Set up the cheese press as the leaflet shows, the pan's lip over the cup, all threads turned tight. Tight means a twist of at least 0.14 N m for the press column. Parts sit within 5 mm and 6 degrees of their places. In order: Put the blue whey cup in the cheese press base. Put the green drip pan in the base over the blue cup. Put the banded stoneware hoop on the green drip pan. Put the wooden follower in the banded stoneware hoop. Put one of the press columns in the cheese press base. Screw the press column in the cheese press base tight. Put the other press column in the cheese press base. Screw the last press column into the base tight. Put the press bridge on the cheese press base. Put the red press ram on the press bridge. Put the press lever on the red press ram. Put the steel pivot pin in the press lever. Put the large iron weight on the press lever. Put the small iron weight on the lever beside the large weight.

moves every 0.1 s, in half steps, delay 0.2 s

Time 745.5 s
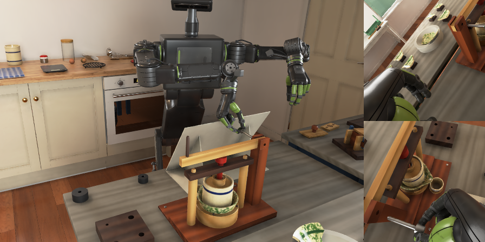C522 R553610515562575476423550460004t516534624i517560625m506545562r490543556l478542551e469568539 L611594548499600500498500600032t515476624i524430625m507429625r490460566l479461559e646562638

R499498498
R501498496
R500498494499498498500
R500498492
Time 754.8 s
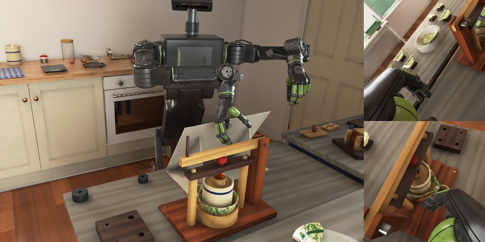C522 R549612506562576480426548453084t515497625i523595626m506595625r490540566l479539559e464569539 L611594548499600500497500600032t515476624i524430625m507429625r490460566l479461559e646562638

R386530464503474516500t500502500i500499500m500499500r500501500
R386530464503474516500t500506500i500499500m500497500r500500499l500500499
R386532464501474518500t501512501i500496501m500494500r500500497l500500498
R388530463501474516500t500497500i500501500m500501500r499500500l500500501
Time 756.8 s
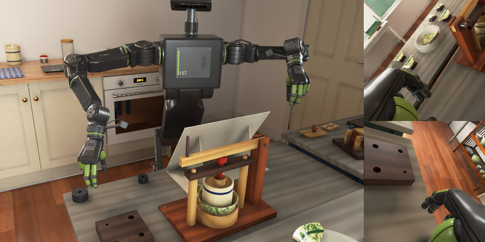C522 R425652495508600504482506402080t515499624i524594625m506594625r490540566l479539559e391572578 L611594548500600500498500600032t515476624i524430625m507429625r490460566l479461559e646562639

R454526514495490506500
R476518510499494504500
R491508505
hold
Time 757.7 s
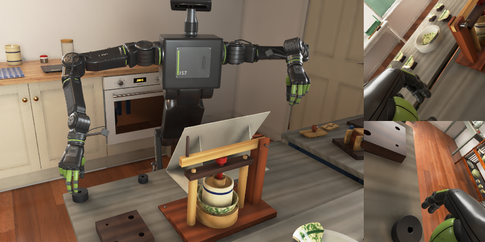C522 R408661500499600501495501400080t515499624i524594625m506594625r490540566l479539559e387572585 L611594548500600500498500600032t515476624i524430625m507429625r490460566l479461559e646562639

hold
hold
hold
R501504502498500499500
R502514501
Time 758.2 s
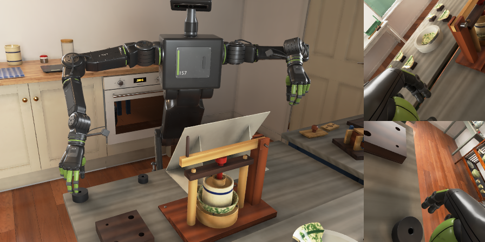C522 R408661500499600501495501400080t515499624i524594625m506594625r490540566l479539559e387572584 L611594548500600500498500600032t515476624i524430625m507429625r490460566l479461559e646562639

R504526501499500498500
R505534503
R505536503e510512484
R502532501e510510484
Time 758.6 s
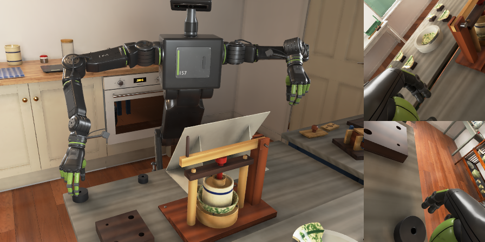C522 R408664499500600500495500400080t515499624i524594625m506594625r490540566l479539559e388574583 L611594548500600500498500600032t515476624i524430625m507429625r490460566l479461559e646562639

R502522499
R499514502
R501506502
R501500502
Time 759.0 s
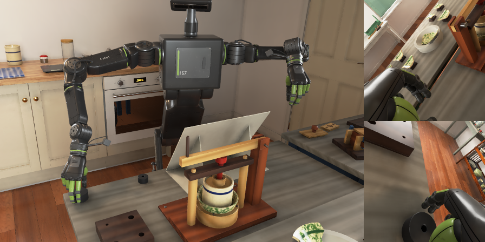C522 R409671499501600500495500400080t515499624i524594625m506594625r490540566l479539559e390576580 L611594548500600500498500600032t515476624i524430625m507429625r490460566l479461559e646562638

hold
hold
Rt500505500i500493500m500495500
hold
Rt500505500i500494500m500495500
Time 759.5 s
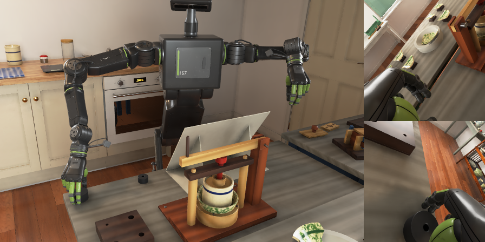C522 R409672499501600500495500400078t515500624i524592625m506593625r490540566l479539559e390577580 L611594548500600500498500600032t515476624i524430625m507429625r490460566l479461559e646562639

Rt500505500i500494500m500495500
Rt500505500i500494500m500495500
Rt500505500i500494500m500495500
R501498502t500504500i500494500m500495500
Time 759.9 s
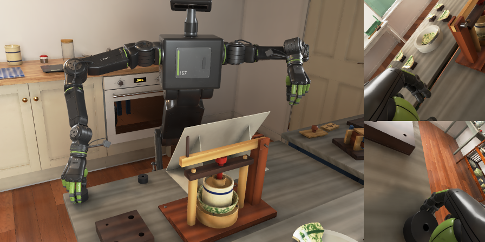C522 R409672499501600500495500400063t515507624i524583625m506586625r490540566l479539559e390577580 L611594548500600500498500600032t515476624i524430625m507429625r490460566l479461559e646562639

Rt500504500i500495500m500495500
Rt500504500i499500500m500495500
Rt500504500m500495500
Rt500501500i500499500m500499500
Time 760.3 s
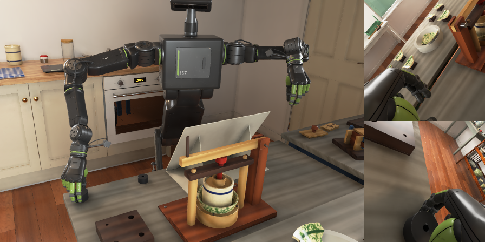C522 R409672499501600500495500400054t515512624i524580625m506580626r490540566l479539559e390577580 L611594548500600500498500600032t515476624i524430625m507429625r490460566l479461559e646562639

Rt501512499i500493500m500494499r500500499l500500499
R501498502499500498500t501523496i499487499m500488497r500500497l500500497
Rt502531493i498484497m500483495l501500497
R501494502r500500497
R502486501t503532492i498483497m499482495r500500497l501501498
R511466496l501501498
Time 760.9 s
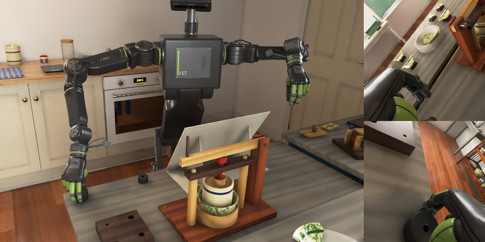C522 R409673499501600500495500400050t515514624i524578625m506580625r490540564l479539557e390577580 L611594548500600500498500600032t515476624i524430625m507429625r490460566l479461559e646562639

R524442489r500500497l500500498
R538416482t502532492r500500497l500500498
R552400478
R563392472r500501498l500501498
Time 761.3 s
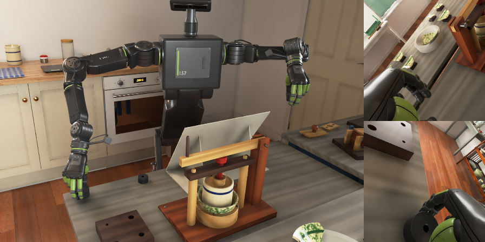C522 R412667498501600500495500400049t516514624i523578625m505579625r490540561l479540555e389575581 L610594548500600501498499600032t515476624i524430625m507429625r490460566l479461559e646562639

R565390472
R565390472
R565390472t501532492m501483495r499501499l500501499e514472471
R565390474
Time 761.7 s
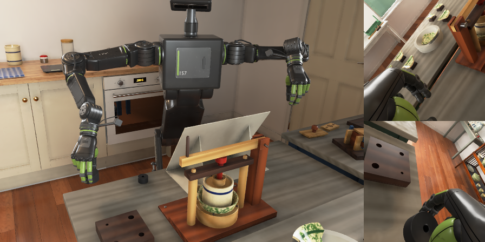C522 R424645493501600500496500400049t516514624i523578625m505579625r490541558l479541552e389570580 L611594548500600500497500600032t515476624i524430625m507429625r490460566l479461559e646562639

R565390474
R565390474r500501499
R565390472
R565394472
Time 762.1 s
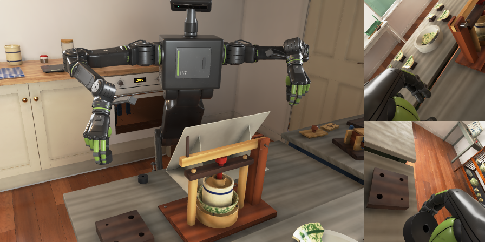C522 R438622487501600500496500400049t515514624i524578625m506579625r490541557l478542551e393564573 L611594548500600500498499600032t515476624i524430625m507429625r490460566l479461559e646562639

R568398471
R576410468
R586426465
R597442460
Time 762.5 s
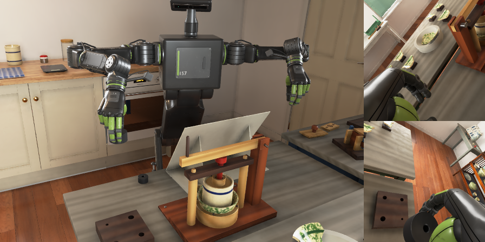C522 R452600480501600500496500400049t515514624i524578625m506579625r490542556l478542551e402557563 L611594548500600500498500600032t515476624i524430625m507429625r490460566l479461559e646562639

R605454455e595468442
R609464454
R609466454
R604468458
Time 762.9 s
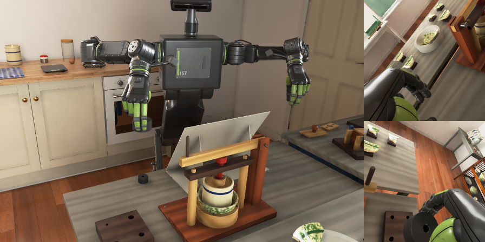C522 R476587470501600500496500400049t515514624i524578625m506579625r490542556l478542551e426549547 L611594548500600500498500600032t515476624i524430625m507429625r490460566l479461559e646562639

R593470463
R573476471
R548482479
R524486489
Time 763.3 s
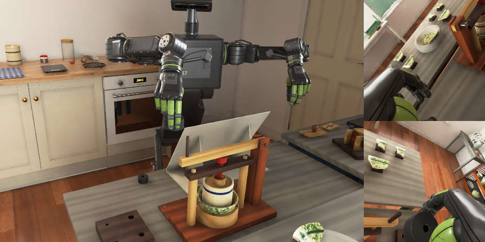C522 R496581461501600500496500400049t515514624i524578625m506579625r490542556l478542551e445546541 L611594548499600500498499600032t515476624i524430625m507429625r490460566l479461559e646562639

hold
R497494503
hold
hold
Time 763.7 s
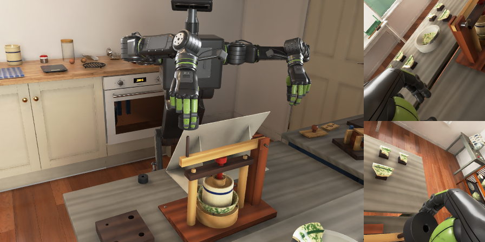C522 R504579458501600500496500400049t515514624i524578625m506579625r490542556l478542551e455546540 L611594548499600500497500600032t515476624i524430625m507429625r490460566l479461559e646562639

hold
hold
R495494504
hold
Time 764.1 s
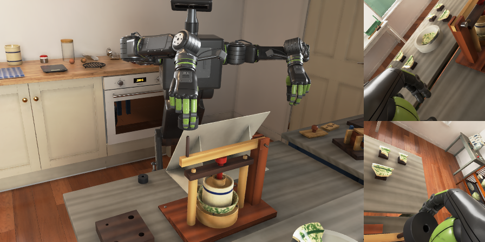C522 R504579458501600500496500400049t515514624i524578625m506579625r490542556l478542551e455546540 L611594548499600500498500600032t515476624i524430625m507429625r490460566l479461559e646562639

hold
hold
R497496503
R497498503
R497502503
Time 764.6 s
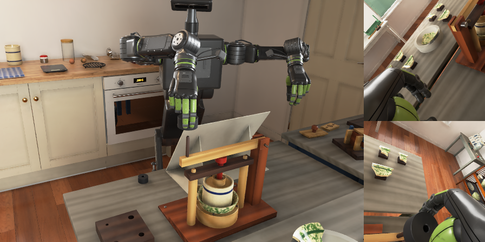C522 R504579458501600500496500400049t515514624i524578625m506579625r490542556l478542551e455546540 L611594548499600500498500600032t515476624i524430625m507429625r490460566l479461559e646562639

R499504502
R498504501
R498504501
R499504502
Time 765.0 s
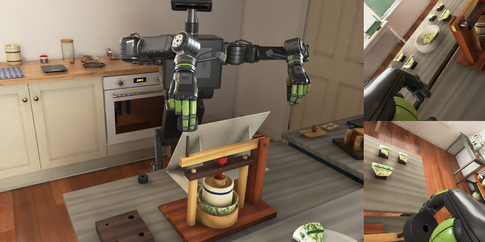C522 R504581457501600500496500400049t515514624i524578625m506579625r490542556l478542551e455546540 L611594548499600500498500600032t515476624i524430625m507429625r490460566l479461559e646562639

R499504502
R496504501
R496504501
R499504502
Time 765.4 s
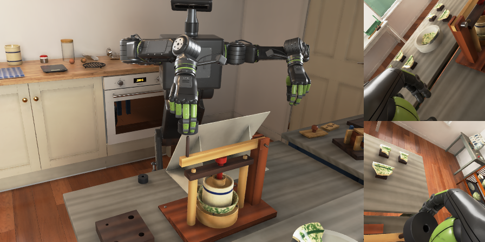C522 R504583457501600500496500400049t515514624i524578625m506579625r490542556l478542551e455548540 L611594548499600500498500600032t515476624i524430625m507429625r490460566l479461559e646562639

R499504502
R499504502
R497504503
R497502503
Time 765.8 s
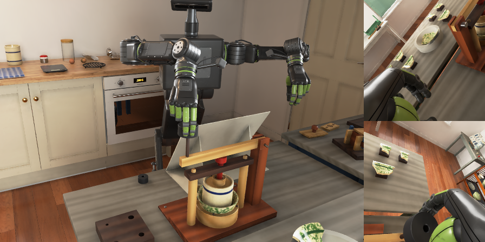C522 R504585456501600500496500400049t515514624i524578625m506579625r490542556l478542551e455548540 L611594548499600500498500600032t515476624i524430625m507429625r490460566l479461559e646562639

R497500503
R497498505
R497500505
R497502503
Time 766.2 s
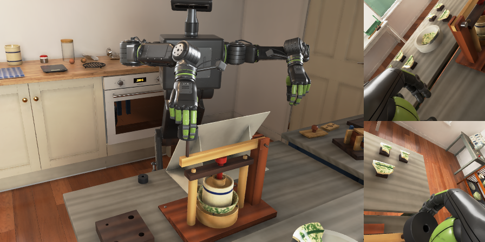C522 R504587456501600500496500400049t515514624i524578625m506579625r490542556l478542551e455549540 L611594548499600500498500600032t515476624i524430625m507429625r490460566l479461559e646562639

R497502503
R497502503
R497504503
R497506503
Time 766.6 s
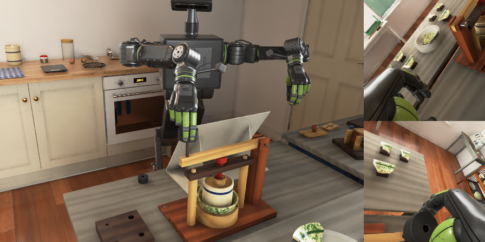C522 R504589456501600500496500400049t515514624i524578625m506579625r490542556l478542551e454550539 L611594548499600500498500600032t515476624i524430625m507429625r490460566l479461559e646562639

R499506502
R499504504
R499504504
R497504503
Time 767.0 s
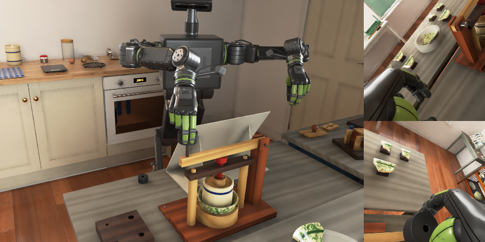C522 R504591456501600500496500400049t515514624i524578625m506579625r490542556l478542551e454551539 L611594548499600500498500600032t515476624i524430625m507429625r490460566l479461559e646562639

R497506503
R497504503
R497504503
R497504503
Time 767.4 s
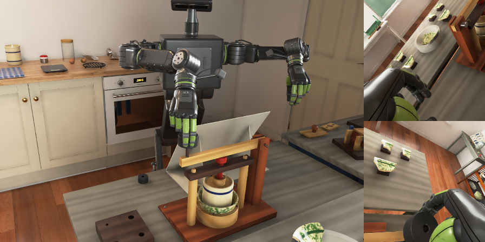C522 R504593456501600500496500400049t515514624i524578625m506579625r490542556l478542551e454552539 L611594548499600500498500600032t515476624i524430625m507429625r490460566l479461559e646562639

R497506505
R497504505
R497504503
R497504503
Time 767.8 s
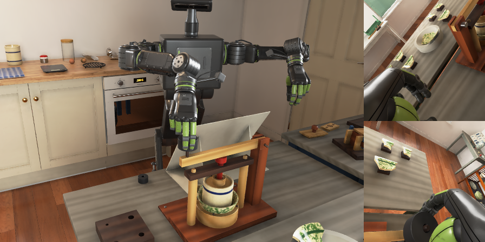C522 R504596457501600500496500400049t515514624i524578625m506579625r490542556l478542551e453554539 L611594548499600500498500600032t515476624i524430625m507429625r490460566l479461559e646562639

R497506503
R497504503
R497504503
R499504502
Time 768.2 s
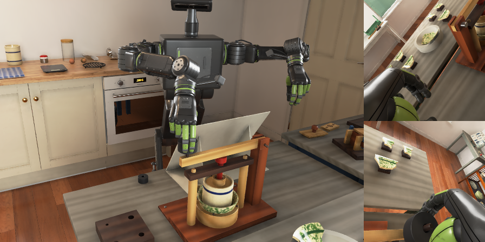C522 R504598457501600500496500400049t515514624i524578625m506579625r490542556l478542551e453555539 L611594548499600500498500600032t515476624i524430625m507429625r490460566l479461559e646562639

R499504502
R497504503
R497506503
R497506503
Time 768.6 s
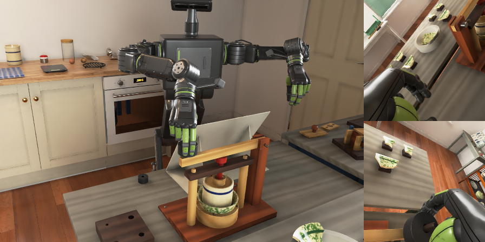C522 R504600456501600500496500400049t515514624i524578625m506579625r490542556l478542551e453556539 L611594548499600500498500600032t515476624i524430625m507429625r490460566l479461559e646562639

R497504505
R497502505
hold
hold
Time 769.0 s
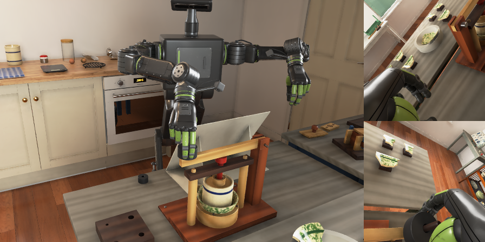C522 R504603457501600500496500400049t515514624i524578625m506579625r490542556l478542551e453557539 L611594548499600500498500600032t515476624i524430625m507429625r490460566l479461559e646562639

R499498502t502525495i499487498m500487497r500501499
Rt501509499i500496499m500496499r500501500
Rt500499500i500501500m500501500r500499500
Rt500497500i500503500m500503500r500499500
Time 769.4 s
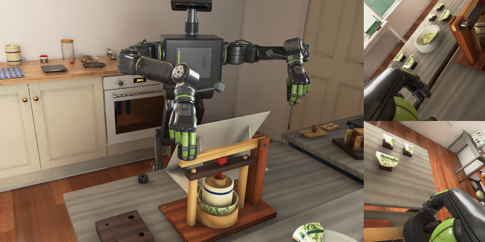C522 R504603457501600500496500400049t515514624i524578625m506579625r490542556l478542551e453557539 L611594548499600500498500600032t515476624i524430625m507429625r490460566l479461559e646562639

Rt500495500i499505500m500504500
Rt500487500i499513500m500513500r500500503l500499501
Rt500491500i500510500m500510500r500499504l501498505
Rt500495500i500505500m500505500r500499508l500499504
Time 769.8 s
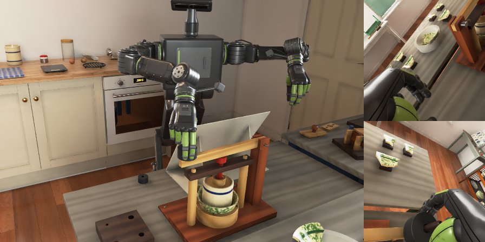C522 R504603457501600500496500400059t515509625i524583625m506583626r490542556l478542551e453557539 L611594548499600500498500600032t515476624i524430625m507429625r490460566l479461559e646562639

Rt500501500l500499503
Rl500500502
R497496503m500499500r500500502
R497490503l500500502
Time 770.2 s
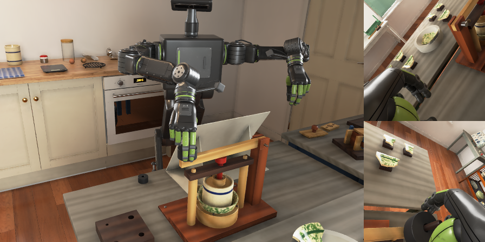C522 R504603457501600500496500400074t515502625i524591625m506591626r490540564l478540556e453557539 L611594548499600500497500600032t515476624i524430625m507429625r490460566l479461559e646562639

R496478501
R496456501500498500500l500500502
R497434503500494500500
R494416508500490500500l501500501
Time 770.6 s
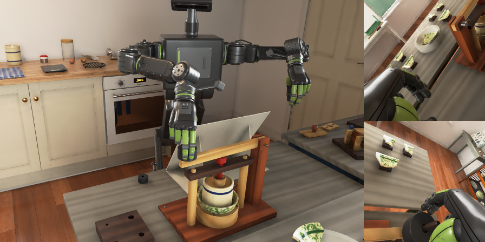C522 R504601456501600500496500400073t515503625i524590625m506591626r490540566l478540558e453556539 L611594548499600500498500600032t515476624i524430625m507429625r490460566l479461559e646562639

R491412517502488499500
R478432538502484499500
R466458559500482500500
R451486580499482498500
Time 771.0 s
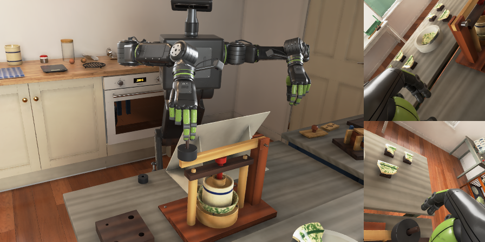C522 R503585458501600500503500400073t515503625i524590625m506591626r490540566l479540559e452548540 L611594548499600500498500600032t515476624i524430625m507429625r490460566l479461559e646562639

R444510597499482498500
R442524604500480500500
R444530603502480499500
R450546595502480499500
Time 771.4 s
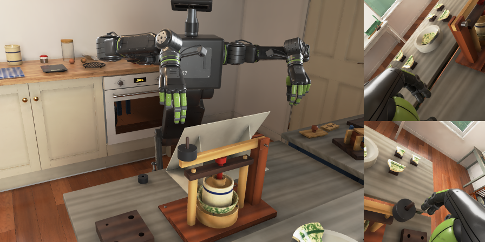C522 R493582477501600499518499402073t515503625i524590625m506591626r490540566l479540559e424548548 L611594548499600500498500600032t515476624i524430625m507429625r490460566l479461559e646562639

R456564582502482499500
R463584570502482501500
R467598562502480501500
R468604558502480499500
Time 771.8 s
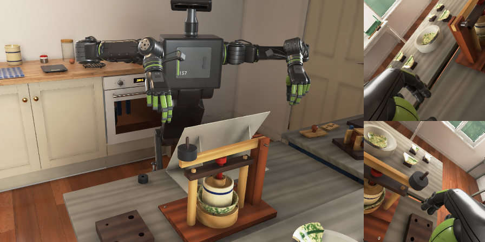C522 R483591495501600499531499405072t515503625i524590625m506591626r490540566l479540559e409553556 L611594548499600500498500600032t515476624i524430625m507429625r490460566l479461559e646562639

R469606557502482499500
R469604557500482500500
R469604556500480500500e469530543
R471604555500480500500e474524539
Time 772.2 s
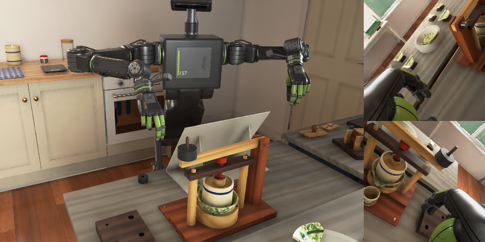C522 R476614507500600500544500410072t515503625i524590625m506591626r490540566l479540559e398563566 L611594548499600500498500600032t515476624i524430625m507429625r490460566l479461559e646562639

R471606555500482500500e480526536
R469606557500482500500e481526535
R471602555500482500500
R475592547500484500500
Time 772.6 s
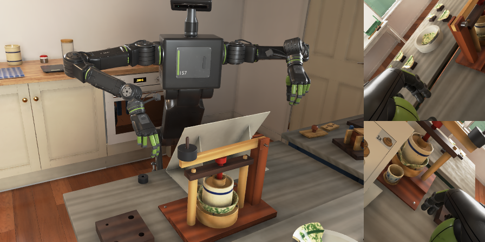C522 R470637519500600500557500418072t515503625i524590625m506591626r490540566l479540559e392570576 L611594548500600500498500600032t515476624i524430625m507429625r490460566l479461559e646562639

R480578537500488500500
R488554522500492500500
R493532512
R498514507
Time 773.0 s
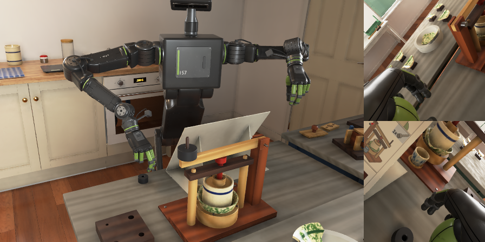C522 R465658529500600500566500425072t515503625i524590625m506591626r490540566l479540559e390575580 L611594548500600500498500600032t515476624i524430625m507429625r490460566l479461559e646562639

R499502504500500500500
hold
hold
R500498500
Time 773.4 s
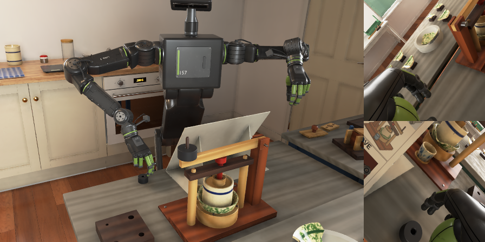C522 R464662531500600500567500426072t515503625i524590625m506591626r490540566l479540559e390576580 L611594548500600500498500600032t515476624i524430625m507429625r490460566l479461559e646562639

hold
R500504500t500504500i500495500m500495500
R501514502
R501526502
R500536500498500499500t500503500
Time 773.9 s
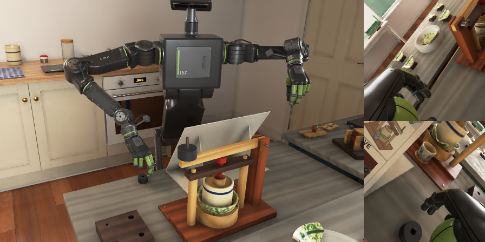C522 R464663530500600500567500426071t515504625i524589625m506589626r490540566l479540559e390577580 L611594548500600500498500600032t515476624i524430625m507429625r490460566l479461559e646562639

R500536500t500511500i500495500m500495499r500500498l500500499
R501526502t500502500i500498500m500498499r499500500l500499500
R501514502t500498500i500501500m500501500r500500501
R501504502
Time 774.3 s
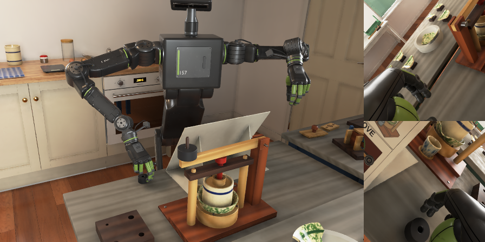C522 R464671530501600499567499426056t515512625i524583625m506583625r490540565l479540559e392582579 L611594548500600500498500600032t515476624i524430625m507429625r490460566l479461559e646562639

hold
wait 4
R500498500
hold
hold
